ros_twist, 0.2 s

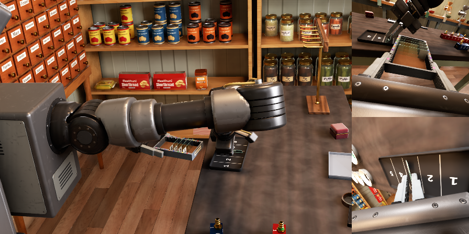R 453 -533 23, 57 -5 -82, -82 8 -57, 8. L 416 -336 48, -26 -95 -17, -97 26 0, 86. Camera -786 -654 745, 88 20 -43, 19 -98 -8

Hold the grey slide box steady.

right_twist: {linear: {x: -0.003, y: 0.002, z: 0.001}, angular: {x: 0.00, y: 0.00, z: 0.00}}
right_gripper: {position: 0.009}
left_twist: {linear: {x: 0.000, y: 0.000, z: 0.000}, angular: {x: 0.00, y: 0.00, z: 0.00}}
left_gripper: {position: 0.080}
